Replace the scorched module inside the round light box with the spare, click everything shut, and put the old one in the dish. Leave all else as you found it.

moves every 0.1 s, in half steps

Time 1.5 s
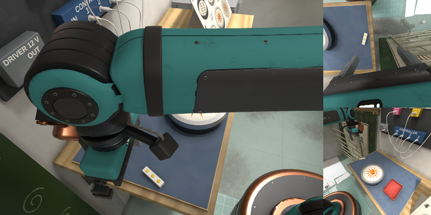C549 R478592292500600500483500402110

R502500500
E510497
E536490
E569481
E596474
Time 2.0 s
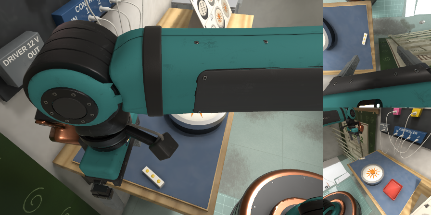C549 R478592292500600500483500402110

E606471
E594474
E564482
hold
hold
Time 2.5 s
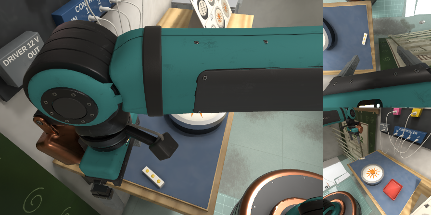C549 R478592292500600500483500402110

hold
hold
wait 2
R508506513501502506496
R517512527504504511488
R530522554508508521500
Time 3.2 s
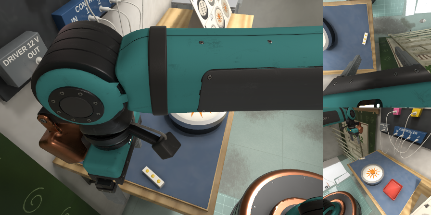C549 R479592293498600501482500402098

R538530574511512528491
R546536591513516536500
R550538598515516540491
R553538600516518541500
R554538601515518541491
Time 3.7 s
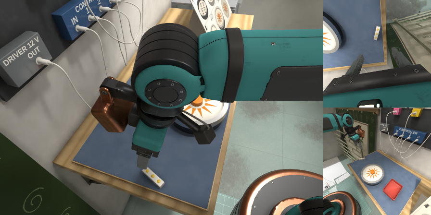C549 R487599311475596510471503404080

R554536603516518541500
R555536604516516541491
R555536604517516541500
R556536605516518541492
R555536601517518541500
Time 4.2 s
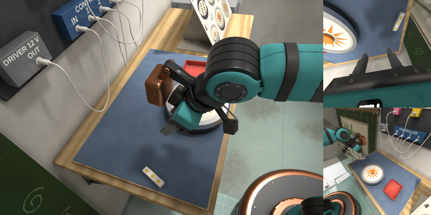C549 R498607332451584524459502409054

R552534595515516539496
R545528578513514531500
R534522559510510524500
R521514534
R510508517
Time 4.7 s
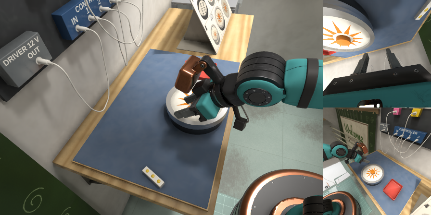C549 R506612347437569535451500413050

hold
hold
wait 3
R502504499
R502506499
hold
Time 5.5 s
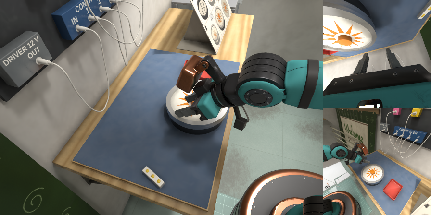C549 R507612348437569536451500413050

hold
hold
R502514499500500500496
R502526499500500500486
R500546500
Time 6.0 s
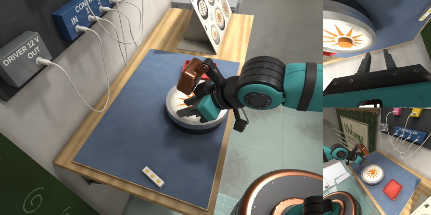C549 R507614348437569536451500413036

R500560500501500502496
R500562500
R502556499
R502544499
R500536500
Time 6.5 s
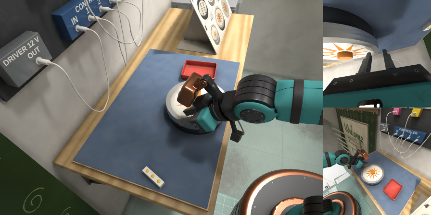C549 R507625348436568536451500413032

hold
R500514500
R502506499
R502504499500500500468
hold
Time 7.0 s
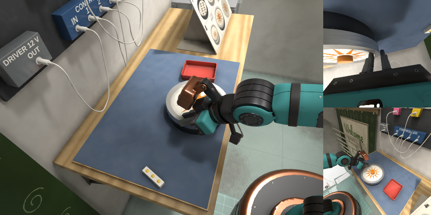C549 R507627348436568536451500413013

hold
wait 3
R502490499
R502478499
R502462499
R500454500
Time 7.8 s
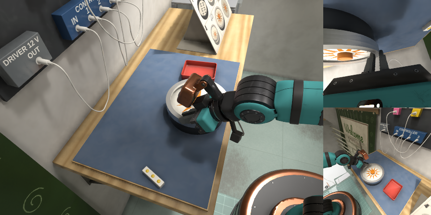C549 R507624348436568536451500413012

R500450500
R501454502
R501470502
hold
hold
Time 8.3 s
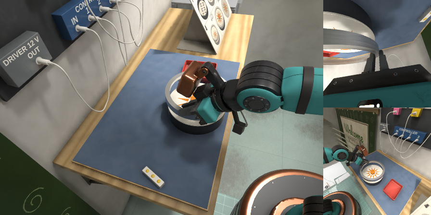C549 R506616348436568536451500413012

R502502499
hold
R502502499
R494502497
R481502490502498499500
R457502481502494499500
R430502470500488500500
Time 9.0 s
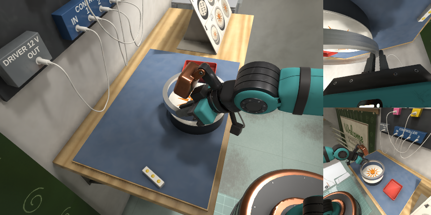C549 R504616347436568536451500413012

R407502460500484500500
R393502453500482500500
R384502448500482500500
R380502446500482500500
R380506446500480500500
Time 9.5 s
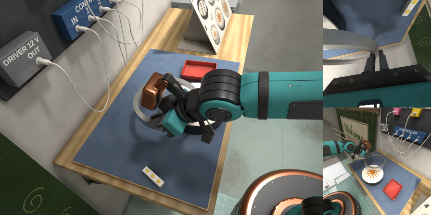C549 R482615337433569528462501408012

R383512447500480500500
R399534455499484503500
R427566466499488503500
R458588480
R482590489
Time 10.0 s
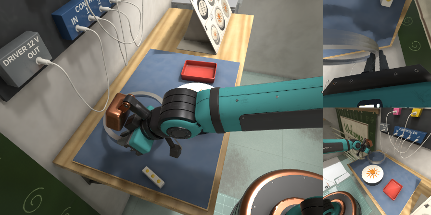C549 R463624329430569521472500404012

R494576495
R501558498
R502538499500498500516
R502522501
hold
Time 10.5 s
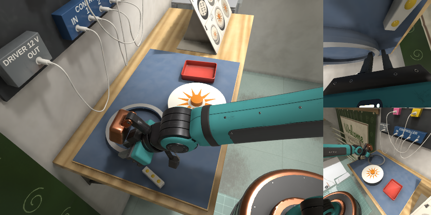C549 R462636328430569520473500404028

hold
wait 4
R502498499
hold
hold
hold
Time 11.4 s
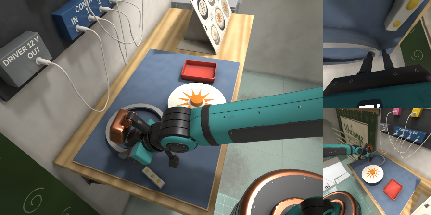C549 R462636329430569519473500404028

R502486499
R502468499500502500503
R507442502
R517426510500504500506
R541426528500506500500
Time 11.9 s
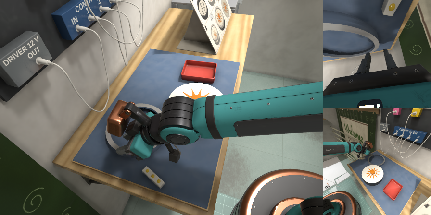C549 R463626329430569520471500404037

R567436545500512500505
R590456563500516500500
R602472570502518499506
R609484576502520499500
R610486576502520499505
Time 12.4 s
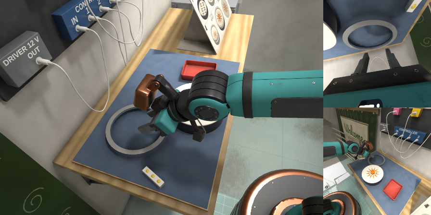C549 R482618343433569528461500408053

R611488578500522500500
R610490576500522500505
R610490578500522500500
R611490576502520499505
R607490574502520499500
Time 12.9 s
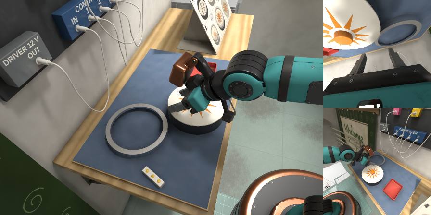C549 R504615358437569537448499414063

R598492568502518499500
R580494556502516499500
R559498542502512499500
R536500524
R518502512500504500505
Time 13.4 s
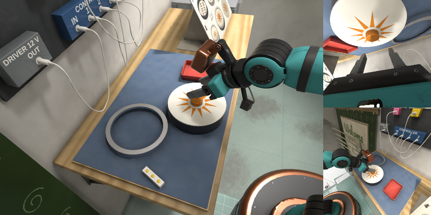C549 R518614368441568543441500419065

hold
R501502502500502500497
hold
R500502500
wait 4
R500504500
hold
hold
